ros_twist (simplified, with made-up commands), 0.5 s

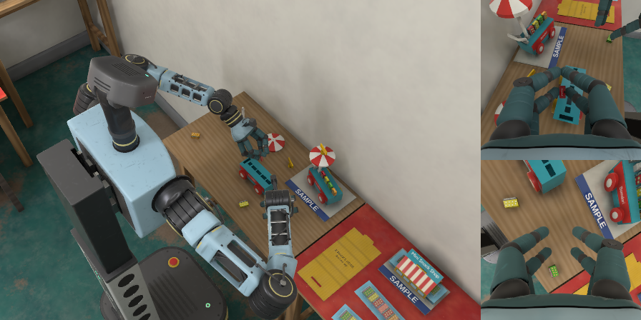R 393 -225 99, 33 29 -90, 85 -51 15, 33, tips 19 -25 131, 19 24 131, -19 24 131, -19 -23 131. L 476 -39 128, 18 -76 -63, -98 -22 -1, 0, tips 19 7 130, 19 -7 130, -19 -8 131, -19 14 131. Base. Camera -230 -840 1578, 35 46 -81, 78 -63 -2

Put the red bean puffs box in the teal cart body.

right_twist: {linear: {x: -0.079, y: -0.128, z: -0.051}, angular: {x: -0.44, y: 0.39, z: 0.33}}
right_gripper: {position: 0.033}
right_thumb: {thumb_x: 0.000, thumb_y: 0.000, thumb_z: 0.000}
right_index: {index_x: 0.000, index_y: 0.000, index_z: 0.000}
right_middle: {middle_x: 0.000, middle_y: 0.000, middle_z: 0.000}
right_ring: {ring_x: 0.000, ring_y: 0.000, ring_z: 0.000}
left_twist: {linear: {x: -0.052, y: 0.011, z: -0.039}, angular: {x: 0.06, y: -0.48, z: -0.34}}
left_gripper: {position: 0.000}
left_thumb: {thumb_x: 0.000, thumb_y: 0.000, thumb_z: 0.000}
left_index: {index_x: 0.000, index_y: 0.000, index_z: 0.000}
left_middle: {middle_x: 0.000, middle_y: 0.000, middle_z: 0.000}
left_ring: {ring_x: 0.000, ring_y: 0.000, ring_z: 0.000}
cmd_vel: {linear: {x: 0.000, y: 0.000}, angular: {z: 0.000}}
